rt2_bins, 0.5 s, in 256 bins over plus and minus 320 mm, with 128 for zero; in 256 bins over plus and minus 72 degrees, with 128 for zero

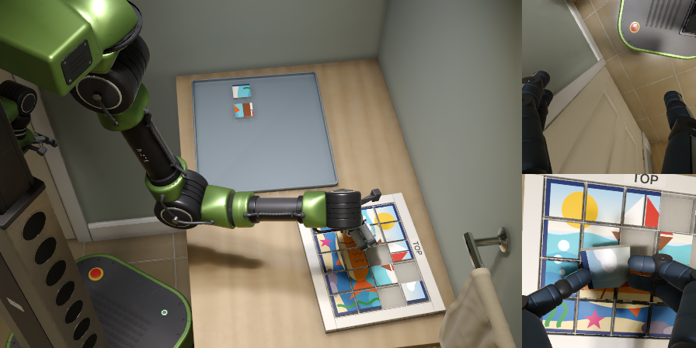R 336 -648 860, 26 -32 -91, -63 -77 9, 38, tips 0 -28 129, 12 27 131, -12 27 131. L 156 225 764, 21 1 -98, -98 -5 -21, 126, tips 0 75 145, 12 -74 147, -12 -74 147. Base. Camera -559 -908 2253, 53 31 -79, 51 -86 0

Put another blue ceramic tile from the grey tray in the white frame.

0 123 98 127 158 139 30 208 128 128 128 128 128 128 128 128 128 128 128 128 128 128 128 0 128 128 128 128 128 128 128 128 128 128 128 128
